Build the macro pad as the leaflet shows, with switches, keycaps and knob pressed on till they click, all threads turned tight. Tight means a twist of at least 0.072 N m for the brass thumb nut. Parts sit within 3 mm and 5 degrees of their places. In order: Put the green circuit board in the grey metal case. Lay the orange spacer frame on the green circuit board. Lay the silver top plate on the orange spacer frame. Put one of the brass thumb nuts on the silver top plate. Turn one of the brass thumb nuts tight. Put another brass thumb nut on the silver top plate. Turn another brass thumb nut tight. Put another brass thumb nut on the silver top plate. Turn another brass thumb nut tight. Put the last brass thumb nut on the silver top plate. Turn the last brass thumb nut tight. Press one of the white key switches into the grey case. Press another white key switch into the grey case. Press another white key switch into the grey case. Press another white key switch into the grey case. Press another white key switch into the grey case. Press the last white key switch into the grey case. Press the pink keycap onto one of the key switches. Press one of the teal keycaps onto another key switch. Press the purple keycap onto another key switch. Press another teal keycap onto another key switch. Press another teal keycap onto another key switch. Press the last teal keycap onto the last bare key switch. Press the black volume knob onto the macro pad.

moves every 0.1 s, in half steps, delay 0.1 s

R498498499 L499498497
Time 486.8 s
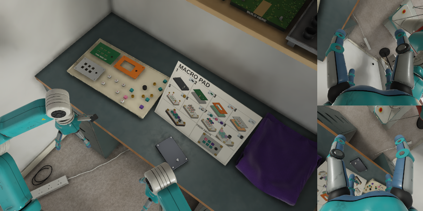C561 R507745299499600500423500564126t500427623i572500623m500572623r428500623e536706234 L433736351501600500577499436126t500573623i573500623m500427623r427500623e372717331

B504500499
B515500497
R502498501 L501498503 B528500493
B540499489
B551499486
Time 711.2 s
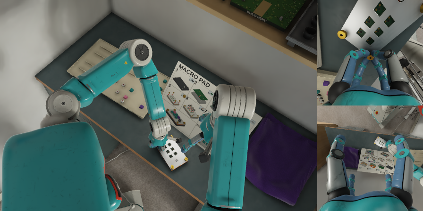C561 R539672316499600500475500597126t500427623i572500623m500572623r428500623e524650253 L510801365500600501539501408009t500512622i511500623m500489622r488500622e486697411

L498496499499622502500i486503492r513503493
L498496499499620502500i486503492r513503493
L498496499500622500500i486503492r513503493
L496496501500622500500t500490494i486503492r513503493e510486488
L496496501499622502500i486503492r513503493e500496500
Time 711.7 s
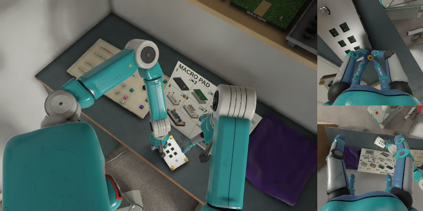C561 R539672316499600500475500597126t500427623i572500623m500572623r428500623e524650254 L510801365501600500433501426009t500512622i511500623m500489623r488500622e491690405

L497496501499620502500i486503492r513503493e500498500
L497496501500622500500i486503492r513503493e500498500
L497496503500622500500i486503492r513503493e497502503
L497496503501622503500t500493496i489503494m500509496r510503495e500498500
L497496503502622501500t500498499i496501499m500503499r503501499
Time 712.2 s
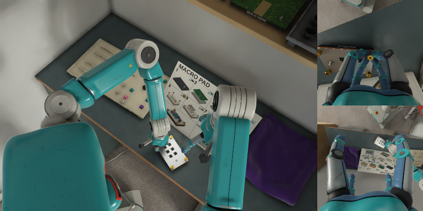C561 R539672316499600500475500597126t500427623i572500623m500572623r428500623e524650253 L510801365500600499404501527010t500512621i511500623m500489623r488500622e492690405

L497496501500606500500t500501500i501500500m500499500r499500500
L497496501500522500500t500502500i502500500m500498499r498500500e507494490
Re500500500 L497498501500432500500t500503500i502500499m500498499r498500499e480524525
L498498499500388500500t500502500
L499496502500378500500t500501500i501500500
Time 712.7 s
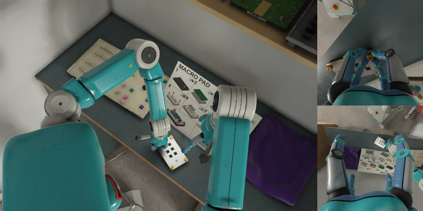C561 R539672316499600500475500597126t500427623i572500623m500572623r428500623e524650253 L510801365500600499411500545015t500515622i514500623m500486623r486500622e492689405

L500496500501378498500t500499500r499500500
L501496498501378498500
L498498499501380498500i501500500m500499500
L498498499500380500500t500501501i502500500m500498501r499500501
L498498499500378500500t500502501r498500501e484526510
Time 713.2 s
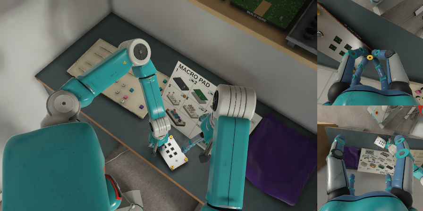C561 R539672316499600500475500597126t500427623i572500623m500572623r428500623e524650253 L510801365500600500420500439016t500514622i515500623m500485623r485500622e485698412

L500496500501378498500t500502501i502500500
L500496500501378498500m500499500
L498498499500380500500t500501500
L499498497501380498500t500501500e485522508
L499498497501380498500m500499500
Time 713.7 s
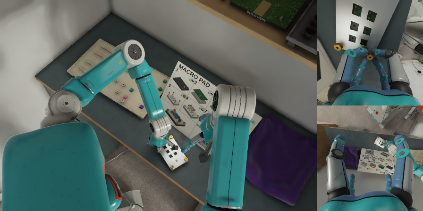C561 R539672316499600500475500597126t500427623i572500623m500572623r428500623e524650253 L510801365500600500520500402019t500516623i517500623m500483623r483500623e479705415

L498496499501378498500
L498498499500376500500
L498498499500378500500e486522504
L498498499501380498500
L500496500501378498500
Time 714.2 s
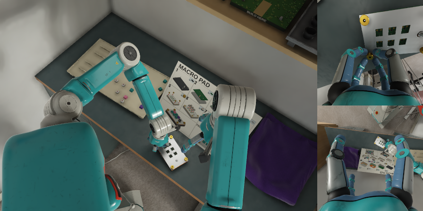C561 R539672316499600500475500597126t500427623i572500623m500572623r428500623e524650253 L510801365500600500597500475021t500517623i517500623m500483623r483500623e475711417

L498496499500378500500
L498498499500378500500e487522500
L499498497503378499500
L499498497503378499500
L498498499501380498500
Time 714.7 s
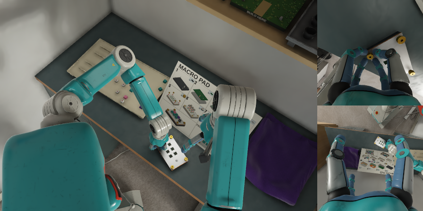C561 R539672316499600500475500597126t500427623i572500623m500572623r428500623e524650253 L510801365500600500564500577021t500517623i517500623m500483623r483500623e470717418

L498498499501378498500e480524502
L499496497500386500500
L501496498500430500500
L500498500500474500500
hold
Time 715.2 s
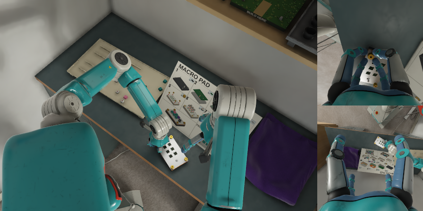C561 R539672316499600500475500597126t500427623i572500623m500572623r428500623e524650253 L510801365499600500482500598021t500517623i517500623m500483623r483500623e466724417

hold
L498496499t500497500i496500500m500504500r504500500
L499494502t500496500i495500500m500505500r505500500
Lt500496500i495500500m500505500r505500500
L499496502501508498500t500496500i495500500m500506500r505500500
L499496502500548500500m500506500
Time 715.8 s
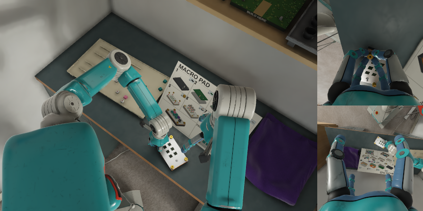C561 R539672316499600500475500597126t500427623i572500623m500572623r428500623e524650253 L510801365500600500483500598013t500513623i513500623m500487624r487500623e466724418

L500498500500594500500t500499500i497500499m500503499r502500499
L500498500500616500500t500496497i492500495m500508495r508500495e521472500
L497498501499622502500t500492495i486500492m500514491r513500492
L499498502499622502500t500490494i484500490m500516490r515500491
L499496502500622500500i485500492m500515491
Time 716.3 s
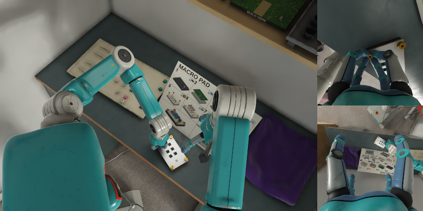C561 R539672316499600500475500597126t500427623i572500623m500572623r428500623e524650253 L510801365499600500574501567010t500512622i512500623m500489623r489500623e470717418

L499496502500622500500r514500492e520470498
L500496500500622500500
L500496500499622502500
L498496499499622502500
L498496499500622500500e519474493
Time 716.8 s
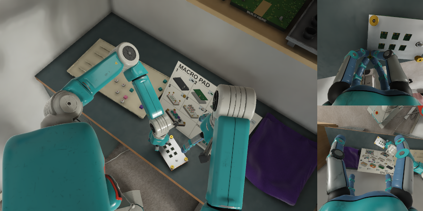C561 R539672316499600500475500597126t500427623i572500623m500572623r428500623e524650254 L510801365499600500596501472010t500512622i512500623m500489623r489500623e474712417

L498496499500620500500
L498496499499622502500
L498496499499622502500
L498496499499622502500e517474493
L498496499500622500500
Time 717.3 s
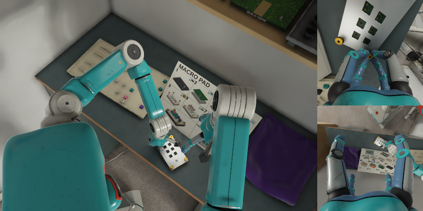C561 R539672316499600500475500597126t500427623i572500623m500572623r428500623e524650253 L510801366500600501517501401010t500512622i512500623m500489623r489500623e478706416

L498496499500622500500e521472488
L498496499499620502500
L498496499499622502500
L498496499499622502500
L498496499499622502500e519474485
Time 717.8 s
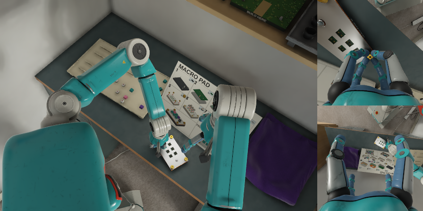C561 R539672316499600500475500597126t500427623i572500623m500572623r428500623e524650253 L510801366500600500419500442010t500512622i512500623m500489623r489500623e483699413

L498496499499622502500
L497496501500622500500
L497496501500622500500t500493497i489500494m500511494r510500495e521474479
L497496501500622500500t500498499i496500498m500504498r504500498
L497496501499606502500t500501500i501500500m500499500r499500500
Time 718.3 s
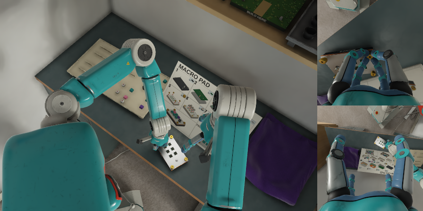C561 R539672316499600500475500597126t500427623i572500623m500572623r428500623e524650253 L510801366500600500413501549010t500512622i512500623m500488623r489500623e489692408

L498496499500520500500t500502500i502500500m500498500r498500500
L498498499500432500500t500503500i503500500m500497500r497500500e491516510
L497498501500388500500t500503500
L498496499501378498500t500501500r498500500
L498496499501378498500t500501500i502500500m500498500r498500500
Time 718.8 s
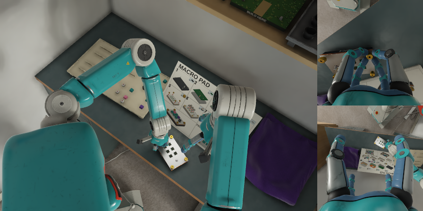C561 R539672316499600500475500597126t500427623i572500623m500572623r428500623e524650253 L510801366500600499403500525017t500516623i515500623m500485623r485500623e489692408

L498498499500378500500t500501500r498500500e483526514
L500498500500378500500
L501498498501380498500
L498498499501378498500
L498496499501378498500e484522510
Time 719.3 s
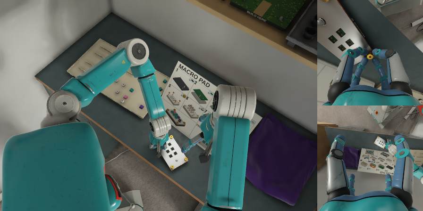C561 R539672316499600500475500597126t500427623i572500623m500572623r428500623e524650253 L510801366500600500435500424020t500517623i517500623m500483623r483500623e483699413

L498496499500378500500
L499498497500378500500
L498498499501378498500
L500498500501378498500e482522509
L498498499501378498500
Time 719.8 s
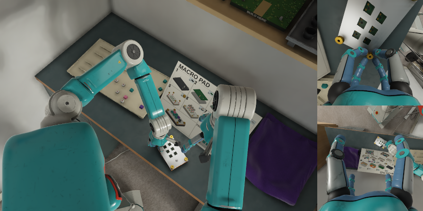C561 R539672316499600500475500597126t500427623i572500623m500572623r428500623e524650253 L510801366500600500541500409020t500517623i517500623m500483623r483500623e478706416

L498498499500378500500
L498498499500378500500e484524505
L500496500501378498500
L501496498503378499500
L499498497501378498500e484522503
